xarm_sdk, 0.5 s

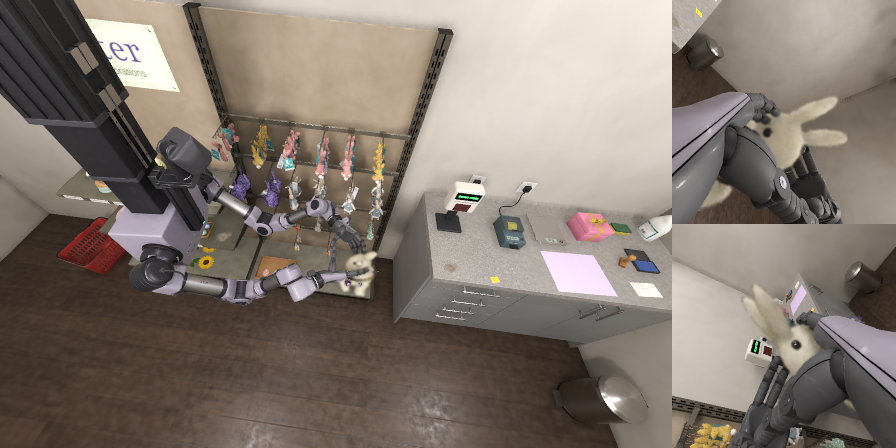R 685 -73 303, 33 94 10, 92 -30 -24, 96, tips 14 -4 125, 30 143 97, 5 153 102, -20 146 97, -44 122 86. L 689 -40 299, -11 -99 9, -96 13 23, 96, tips 15 12 123, 28 -120 114, 5 -126 121, -15 -93 122, -42 -114 94. Base. Camera 615 -595 1194, 3 60 -80, 100 2 5
right.set_servo_cartesian([685.1, -72.7, 303.3, -67.1, -75.2, -41.6])
right.set_gripper_position(850)
right.move_thumb(14.1, -3.8, 124.9)
right.move_index(30.3, 142.9, 97.0)
right.move_middle(5.0, 153.5, 101.9)
right.move_ring(-20.2, 145.8, 96.6)
right.move_little(-44.2, 121.8, 85.7)
left.set_servo_cartesian([688.5, -40.1, 299.0, 69.3, -75.6, 13.7])
left.set_gripper_position(850)
left.move_thumb(15.1, 12.3, 122.8)
left.move_index(27.6, -119.6, 113.9)
left.move_middle(5.0, -126.3, 121.5)
left.move_ring(-14.9, -93.2, 121.8)
left.move_little(-42.5, -114.3, 94.1)
base.move(0.0, 0.0, 0.0)

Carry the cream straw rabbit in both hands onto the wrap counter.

right.set_servo_cartesian([685.0, -70.2, 304.8, -65.1, -75.1, -42.9])
right.move_thumb(14.2, -3.7, 124.9)
right.move_index(31.2, 143.2, 97.6)
right.move_middle(5.0, 153.6, 102.1)
right.move_ring(-20.4, 144.7, 98.1)
right.move_little(-45.4, 121.8, 85.5)
left.set_servo_cartesian([688.1, -41.9, 298.7, 68.2, -75.5, 14.1])
left.move_thumb(15.0, 11.9, 123.1)
left.move_index(27.3, -118.9, 114.7)
left.move_middle(5.0, -122.9, 123.2)
left.move_ring(-15.3, -95.0, 120.5)
left.move_little(-42.9, -114.8, 93.2)
base.move(10.5, 0.0, 0.0)
